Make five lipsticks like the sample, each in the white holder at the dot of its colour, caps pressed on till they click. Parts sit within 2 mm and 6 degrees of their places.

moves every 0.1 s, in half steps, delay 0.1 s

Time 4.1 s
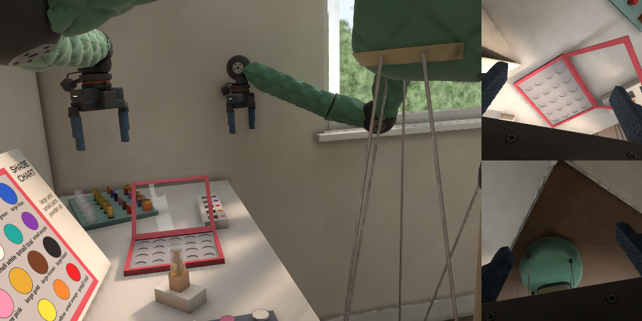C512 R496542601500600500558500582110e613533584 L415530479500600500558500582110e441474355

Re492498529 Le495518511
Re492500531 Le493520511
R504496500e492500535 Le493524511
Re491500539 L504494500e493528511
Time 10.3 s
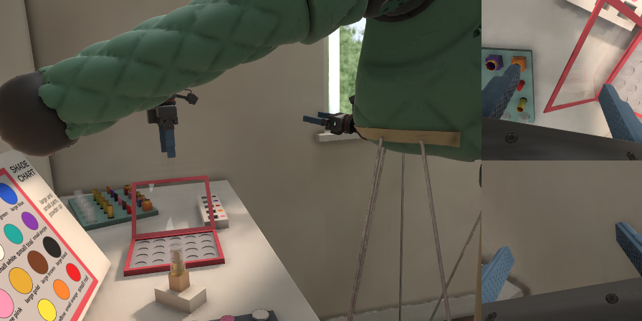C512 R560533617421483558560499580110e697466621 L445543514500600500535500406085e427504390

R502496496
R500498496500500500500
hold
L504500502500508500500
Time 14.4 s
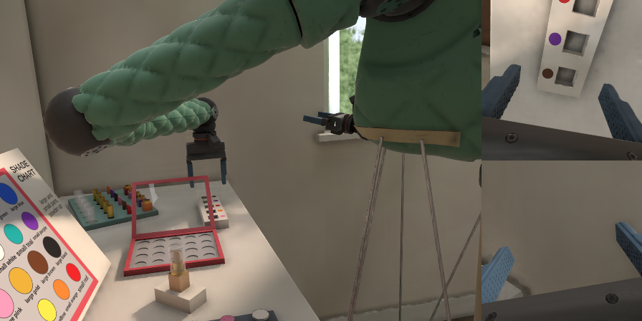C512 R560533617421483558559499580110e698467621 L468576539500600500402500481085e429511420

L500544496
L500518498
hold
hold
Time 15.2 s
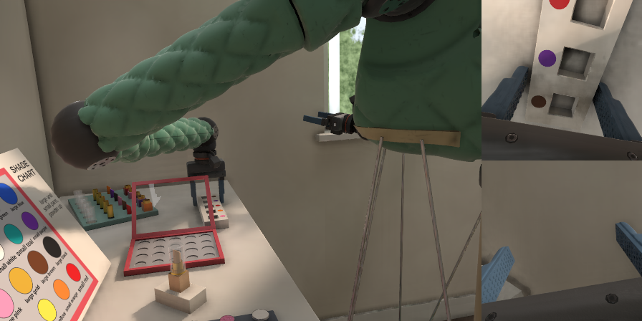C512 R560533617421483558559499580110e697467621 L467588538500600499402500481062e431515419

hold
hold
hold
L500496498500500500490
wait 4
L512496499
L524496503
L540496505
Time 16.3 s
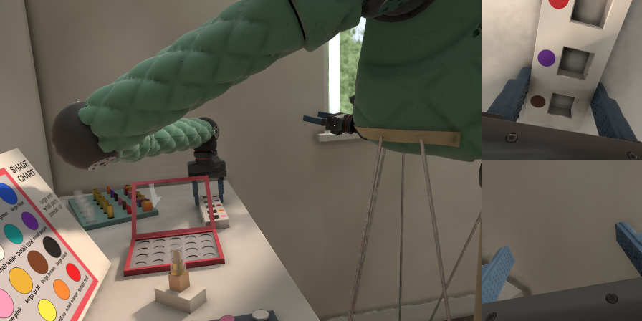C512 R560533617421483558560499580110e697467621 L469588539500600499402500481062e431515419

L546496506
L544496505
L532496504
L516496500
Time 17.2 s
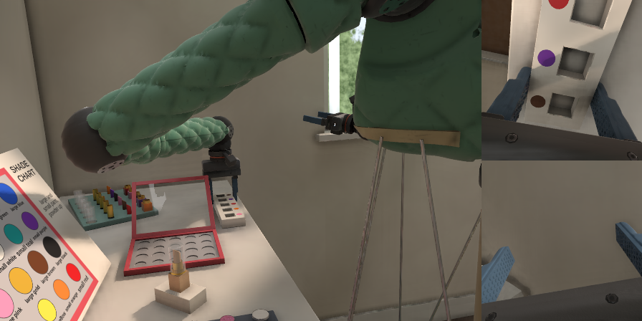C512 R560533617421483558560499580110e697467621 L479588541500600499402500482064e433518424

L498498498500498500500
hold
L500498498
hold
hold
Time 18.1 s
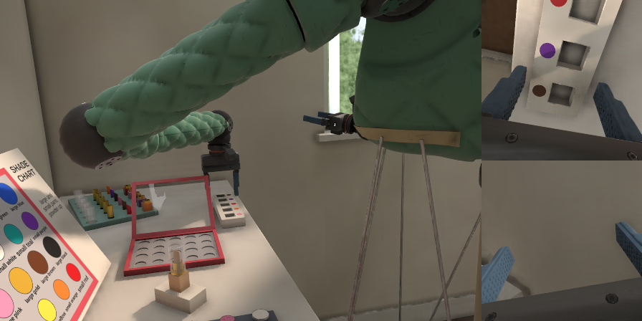C512 R560533617421483558559499580110e697467621 L478582541500600500402500480062e432516424

L455422505500488500500
L428440509500488500500
L410458513500488500500
L402470514500486500500
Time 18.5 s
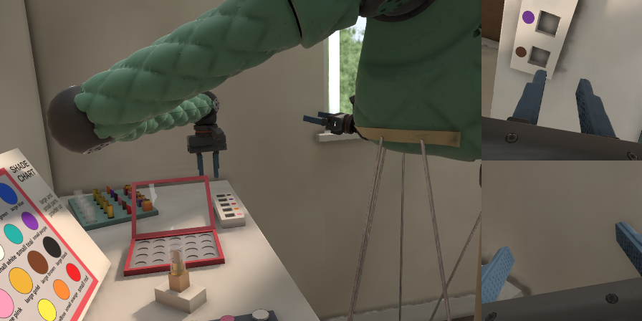C512 R560533617421483558559499580110e697467621 L466567543500600500404500472033e428509423

L404482513500488500500
L402482514500488500500
L402482514500488500500
L400484514502486500500e492478513
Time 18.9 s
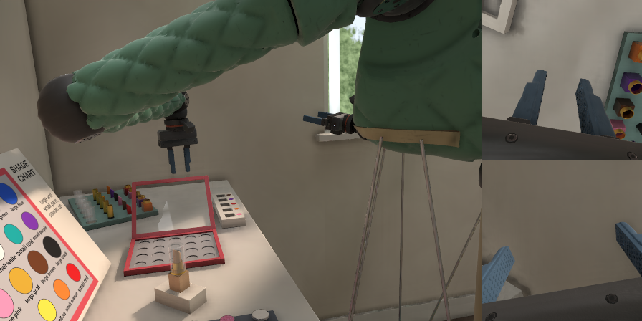C512 R560533617421483558560499580110e697467621 L444563546501600499407501462033e426504421

L402484514502488502500
L400482514500488502500
L406488513500488500500
L412492512502488502500
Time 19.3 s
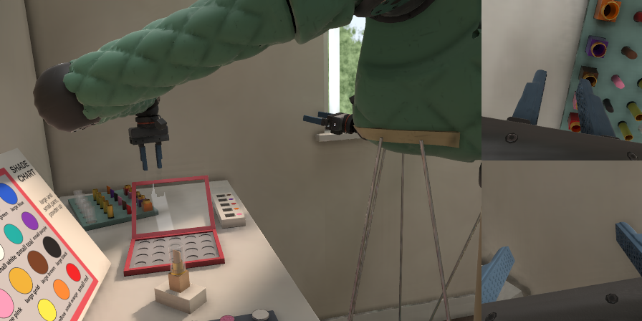C512 R560533617421483558560499580110e697466622 L422560550501600499411501454033e424499423

L435502508502492502500
L463510504
L486508500
L498502498
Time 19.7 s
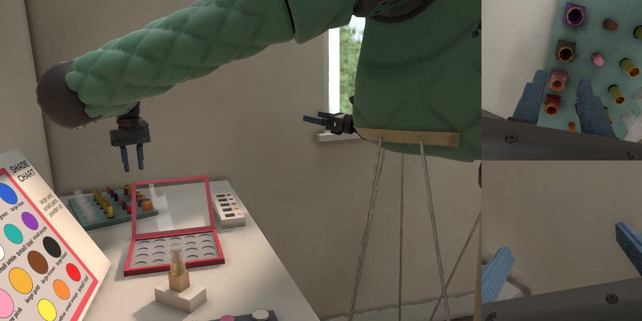C512 R560533617421483558560499580110e697466622 L410562552501600500414500449033e424498426

L500498498
hold
hold
hold
L503522490
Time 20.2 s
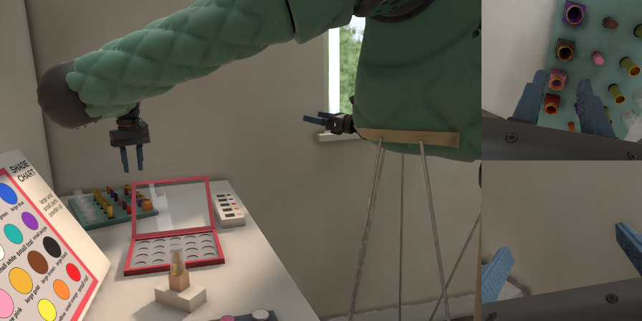C512 R560533617421483558559499580110e697466622 L409562552500600500414500449033e424498426

L506544483
L504552482
L503540490500500500500
L503524494
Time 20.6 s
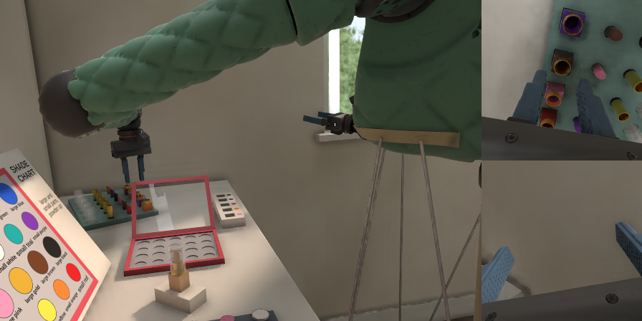C512 R560533617421483558560499580110e697466622 L410571550500600500414500449033e426502424

hold
hold
hold
hold
L500520496
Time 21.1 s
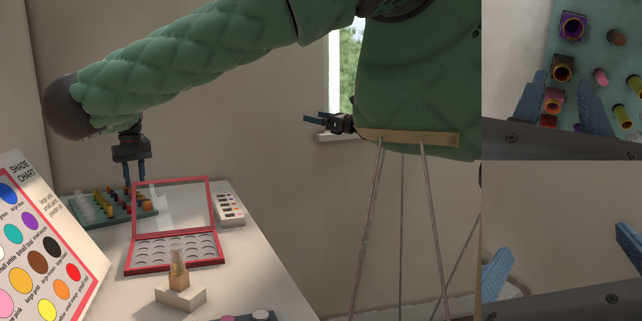C512 R560533617421483558559499580110e697466622 L410573549500600500414500449033e426504424

L500542496
L502548498
L500536498
L500518498
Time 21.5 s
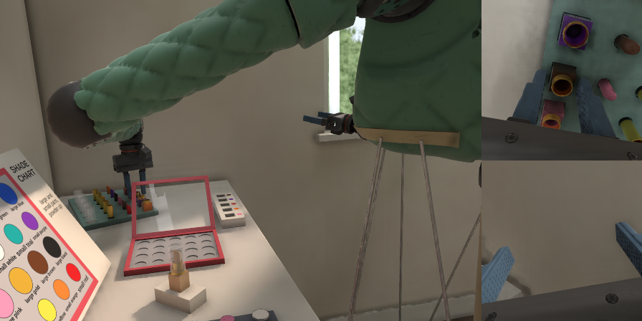C512 R560533617421483558560499580110e697466622 L410582549500600500414500450033e428507425

hold
L500498496
L500498496500498500485
hold
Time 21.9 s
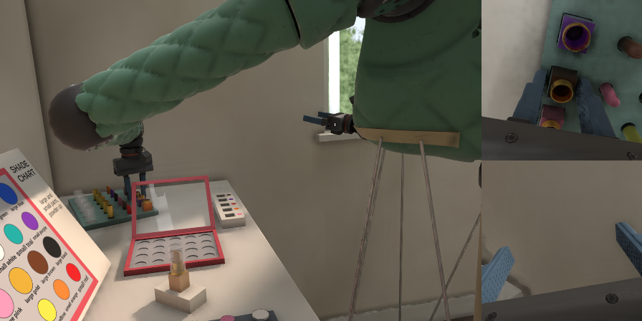C512 R560533617421483558559499580110e697466622 L410584549500600500414500449033e428508425

hold
hold
L500492498
L500474498502500500493e497488510
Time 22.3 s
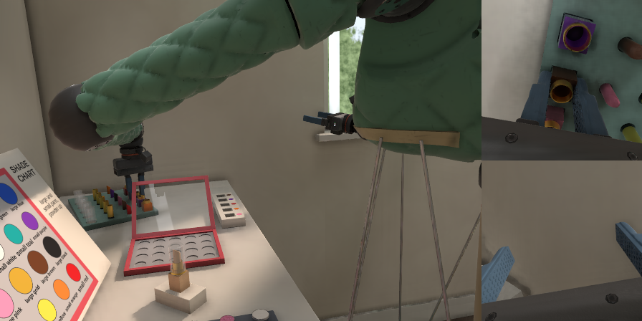C512 R560533617421483558559499580110e697466622 L410584549500600500414500449024e428508425

L500452498502500500504e491476507
L500436496
L500438496
L500460498
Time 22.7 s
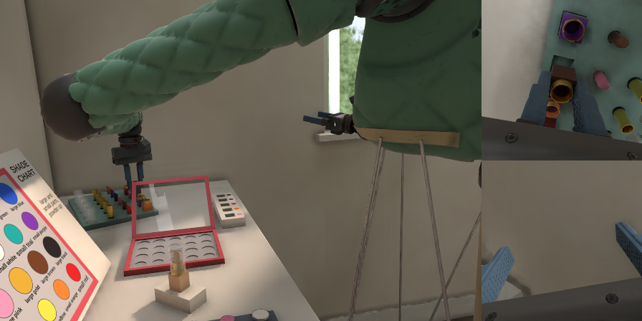C512 R560533617421483558559499580110e697466621 L410573549500600500414500449024e426503424

hold
hold
hold
hold
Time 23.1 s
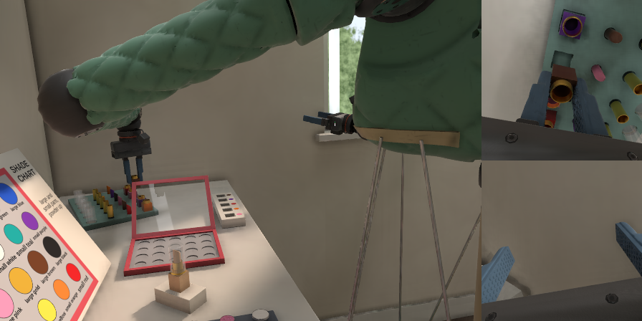C512 R560533617421483558560499580110e697466622 L410570549500600500414500449024e425502424

hold
L525496495500508500500
L551496494500514500500
L576494491500516500500
L594494491500516500500
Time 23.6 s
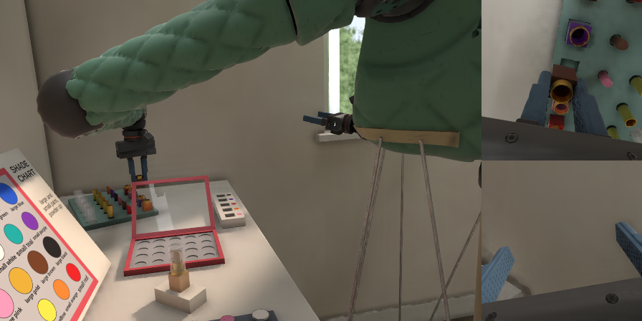C512 R560533617421483558559499580110e697466622 L416570549500600500411500453024e425502423

L604494490500514500500
L604494490500514500500
L604496490500516498500
L606496489498516498500
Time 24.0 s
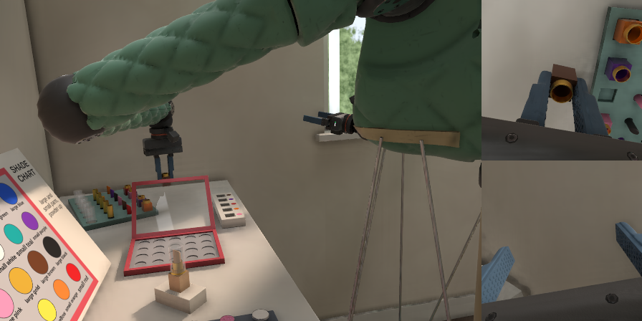C512 R560533617421483558559499580110e697466622 L437569547499600500407499464024e426504421

L606494489498516500500
L604494490500514500500
L600500490500514498500
L594504491500514498500
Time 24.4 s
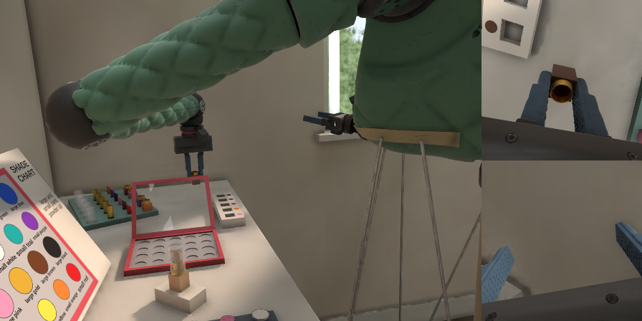C512 R560533617421483558559499580110e697467621 L461569546499600500403499475024e428508424

L567512494500510500500
L541518495
L521510496
hold
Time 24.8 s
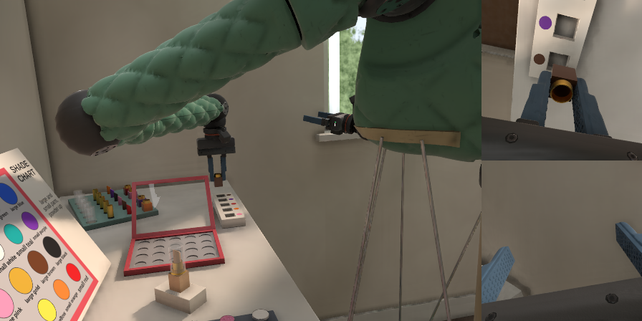C512 R560533617421483558559499580110e697467621 L476572545500600500402500482024e430511427

hold
hold
hold
L500510496
L498524496
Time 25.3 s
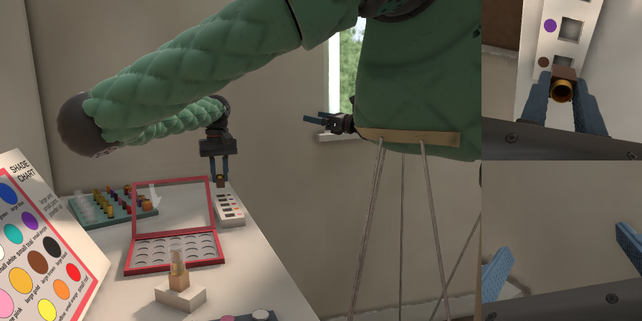C512 R560533617421483558560499580110e697467621 L477572545500600500402500482024e430512428

L498528496
L500524498
L502520498
L500514498
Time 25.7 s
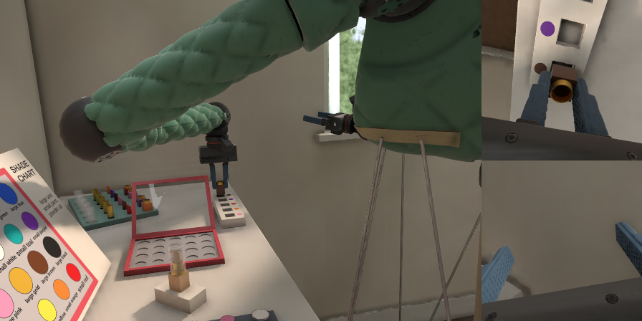C512 R560533617421483558560499580110e697467621 L477578545500600500402500482024e431514427

L500506498
hold
hold
hold
L500506496
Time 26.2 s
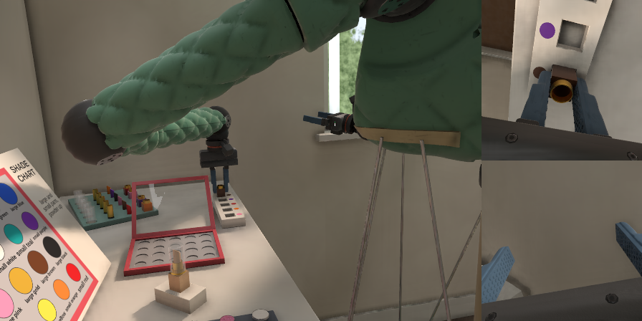C512 R560533617421483558559499580110e697467621 L477580545500600500402500482024e432515427

L500514496
L500510498
L500502498500500500514
L500498498500500500509
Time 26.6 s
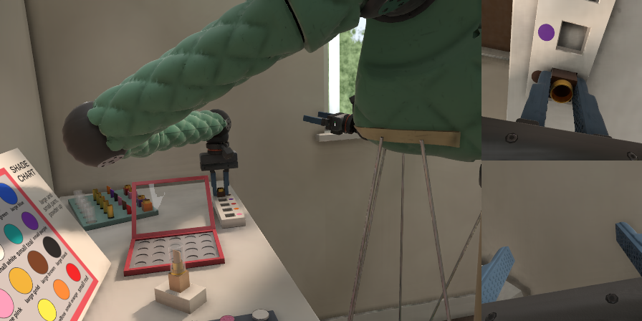C512 R560533617421483558560499580110e697467621 L477583545500600500402500482024e432516427

hold
hold
hold
hold
L500478496
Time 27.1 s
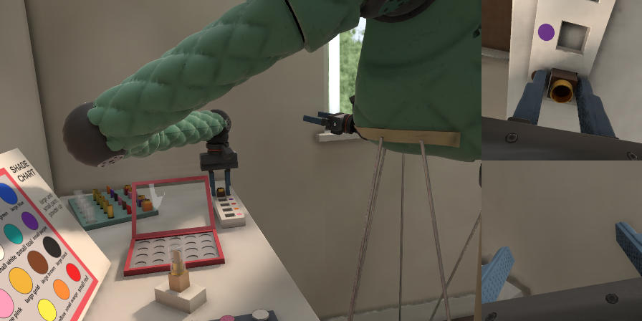C512 R560533617421483558560499580110e697467621 L477583545500600500402500482033e432516427

L500456498
L494434501504494500500
L481422506506488501500
L452432514504488500500
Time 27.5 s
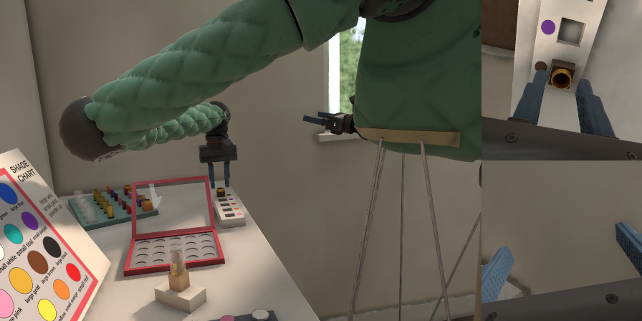C512 R560533617421483558559499580110e697467621 L476575545500600501402500481033e430513427

L427452523504488500500
L410476529506486501500
L401492532506486501500
L401502532506488503500
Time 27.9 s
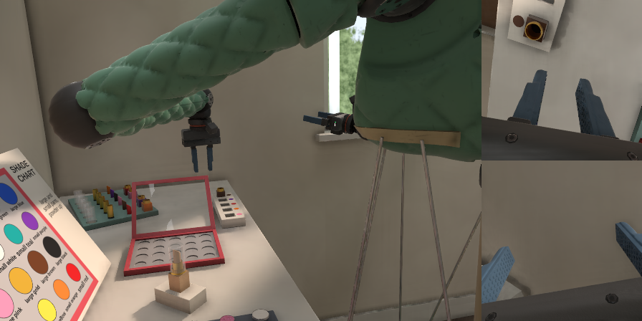C512 R560533617421483558559499580110e697467621 L461564550499600504404500471033e428507426

L404504531506488503500
L402506530506486503500
L401506532506486503500e501490526
L403506533505488505500
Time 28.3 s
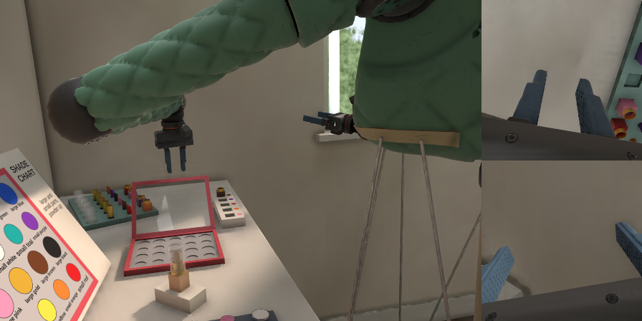C512 R560533617421483558560499580110e697467621 L439565558498600508408501461033e427505427

L401506532505488505500
L401508532506488503500
L404508531506488503500
L408510529503492504500
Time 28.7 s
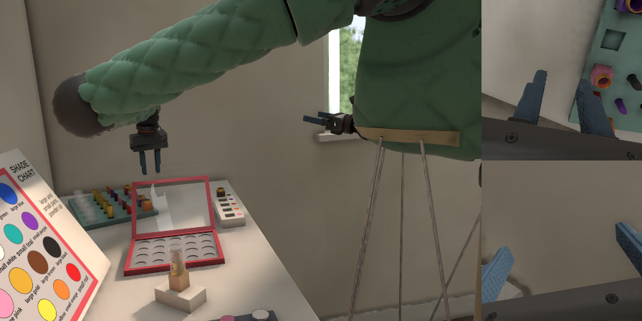C512 R560533617421483558560499580110e698467621 L417568565495599511412501453033e427503433

L416514526
L437518519
L464520512
L485512504
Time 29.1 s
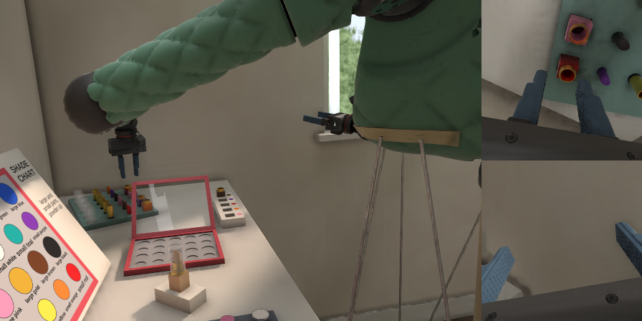C512 R560533617421483558560499580110e697466621 L399571571494599512414500450033e429503441

hold
hold
hold
hold
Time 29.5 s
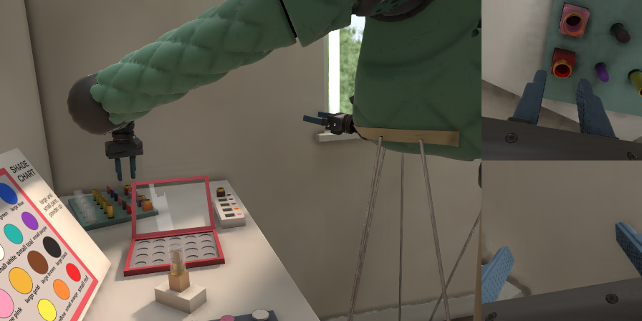C512 R560533617421483558559499580110e697466621 L397573572493599512414500450033e430503442

L500520498
L500542498500498500500
L502546496
L500532498
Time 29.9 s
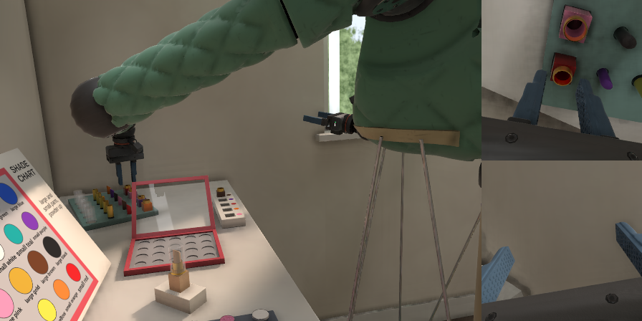C512 R560533617421483558560499580110e698467621 L397578572493599512414500449033e431506443

L500518498
hold
hold
L502496496502500500485
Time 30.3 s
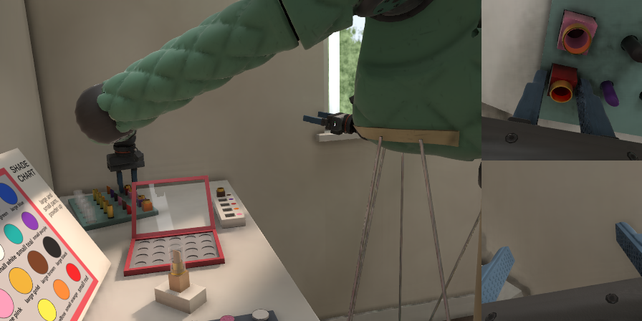C512 R560533617421483558560499580110e697466621 L397583572493599512414500449033e432508444

hold
hold
hold
L500492498
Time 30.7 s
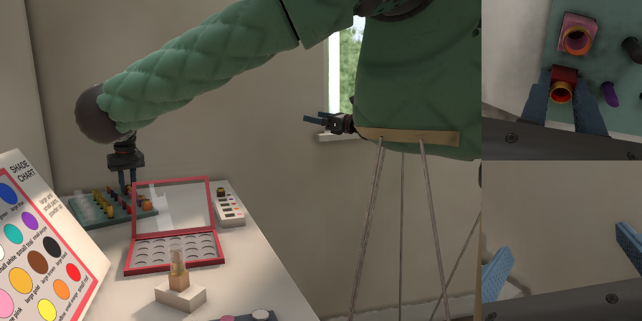C512 R560533617421483558559499580110e697466621 L397583572493599512414500449024e432508443

L500472498500500500493
L500452498500500500504e493476511
L500438498
L500436496
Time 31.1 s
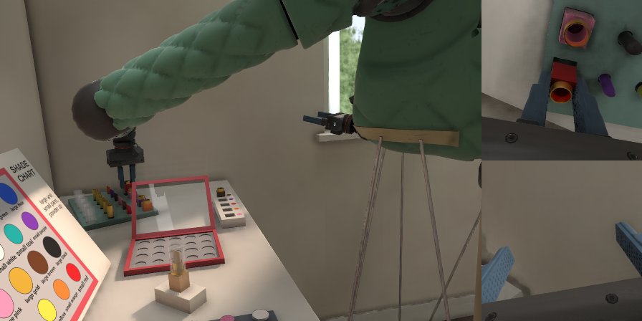C512 R560533617421483558559499580110e697466621 L397578572493599512414500449024e430505443

L500458496
hold
hold
hold
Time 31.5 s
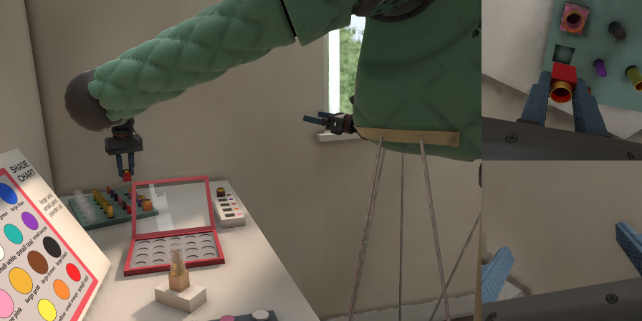C512 R560533616421483558559499580110e697466621 L397570572493599512414500449024e429502442

hold
hold
hold
L523496491500486500500
L548496486500470500500
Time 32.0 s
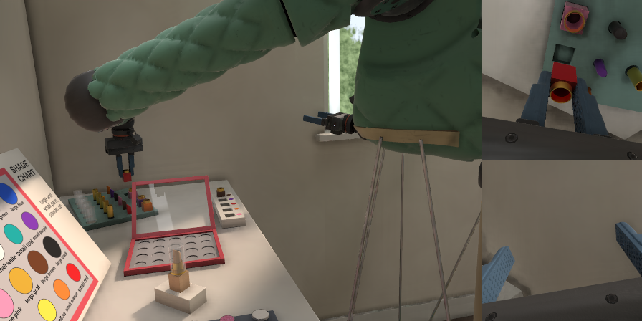C512 R560533617421483558560499580110e697466621 L397570572493599512414500449024e429502442

L573496479500466500500
L592496473500466498500
L600496470500466498500
L606494471500464500500
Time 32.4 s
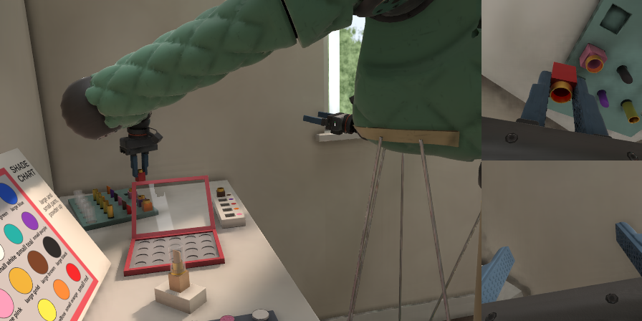C512 R560533617421483558559499580110e697466621 L412570568490599510429500430024e429505436

L602496470498464500500
L602498470498466498500
L603498466498466498500
L603496462500464500500
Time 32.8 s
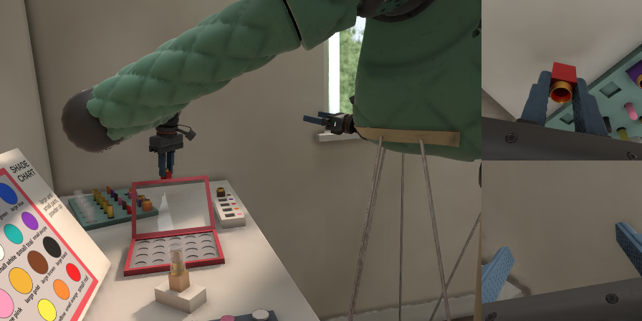C512 R560533617421483558559499580110e697466621 L435569562488599507450500413024e431511432

L598496457500466500500e514528500
L597496451498466498500e513528493
L594496443498464498500
L585498434500466500500
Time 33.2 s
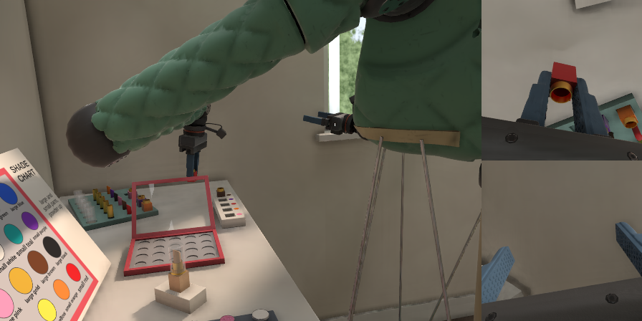C512 R560533617421483558559499580110e697467621 L457569553486599504475501403024e433518428

L572498422500466500500
L561498411498464500500
L551502407498466498500
L543506409498468500500
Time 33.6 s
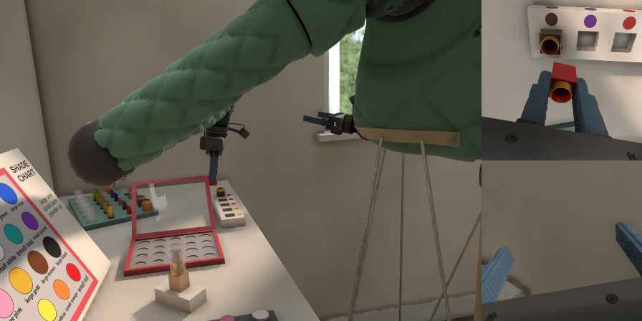C512 R560533617421483558559499580110e697467621 L473568537486599500502501400024e436525420

L528512433500480500500
L517518460
L510514481
L503502494498500500500
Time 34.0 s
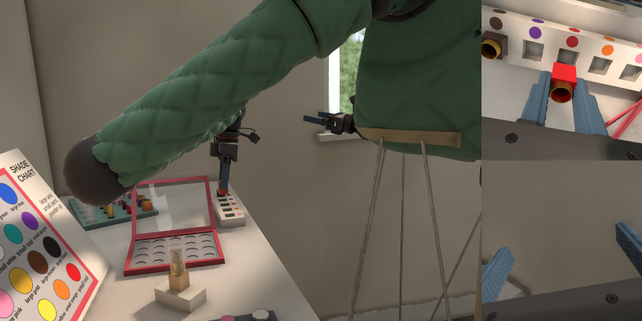C512 R560533616421483558559499580110e698467621 L481571523486599498518501402024e439529408

hold
hold
L498510498
L498524498
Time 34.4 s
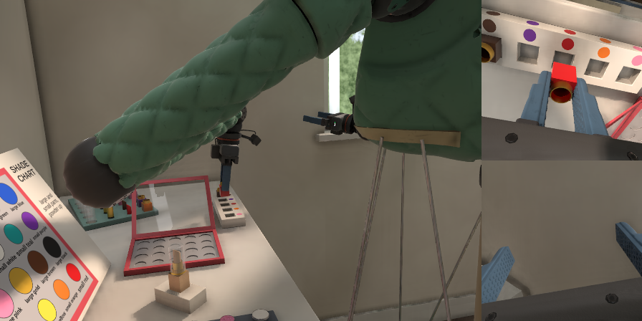C512 R560533617421483558559499580110e697467621 L481572522486599497518500402024e439530408

L500528498
L500524496
L500520496
L500514498
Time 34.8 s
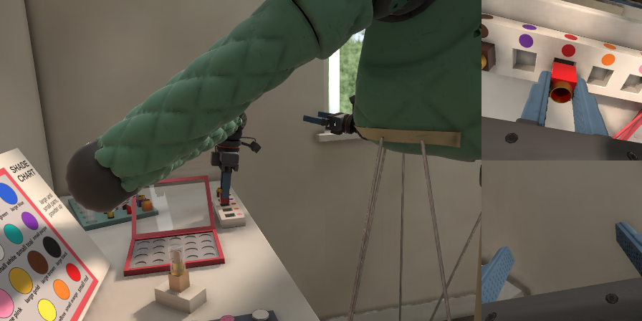C512 R560533617421483558559499580110e697467621 L481578522486599497518500402024e440531407

L502506498502500500500
hold
hold
hold
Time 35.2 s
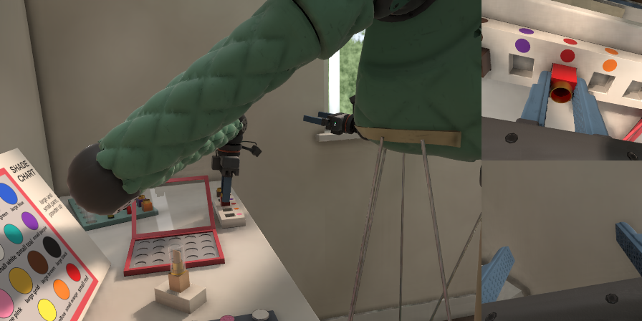C512 R560533617421483558559499580110e698467621 L481580522486599498518500402024e440532407

hold
hold
L500496498
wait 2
L500506498
L500514498
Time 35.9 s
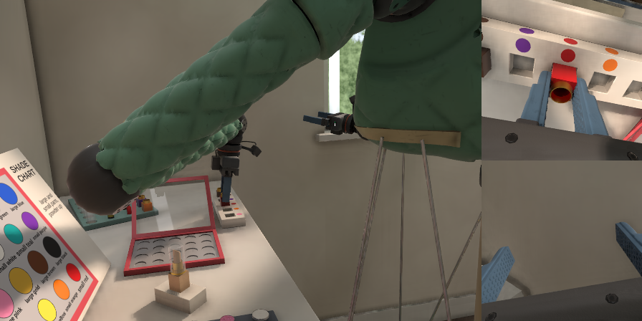C512 R560533617421483558559499580110e697467621 L481580522486599498518500402024e440532407

L500512498
L500502498500500500514
L500498498500500500509
hold
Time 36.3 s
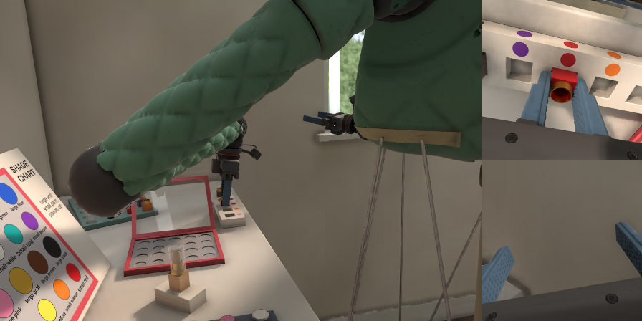C512 R560533617421483558560499580110e698467621 L481582522486599497518500402028e441533407

hold
hold
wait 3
L500478498
L500454500
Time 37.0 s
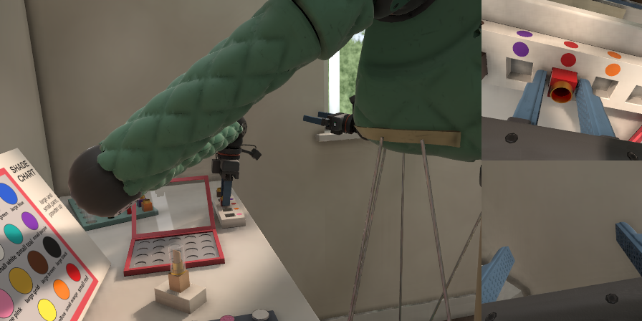C512 R560533617421483558559499580110e697467621 L481582522486599498518500402033e441533407

L491428505500494500500
L480416514500488500500e472456531
L455432535500484500500e464440544
L431462554500484500500e474454547
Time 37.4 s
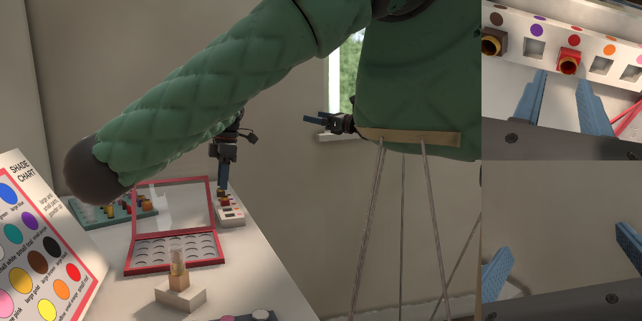C512 R560533617421483558560499580110e698467621 L478569524486599497522500403033e437527410

L416486560500486500500
L408500557500486500500
L403508535500484500500
L398510510502484500500
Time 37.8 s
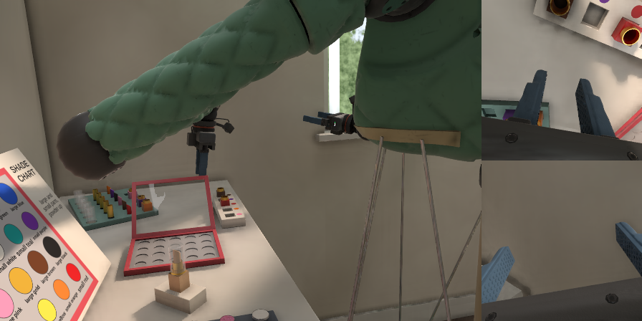C512 R560533617421483558560499580110e698467621 L461565537487599495534500406033e433520418

L397510484502486500500
L396510463502486502500
L405512452502486502500
L413516449500486500500
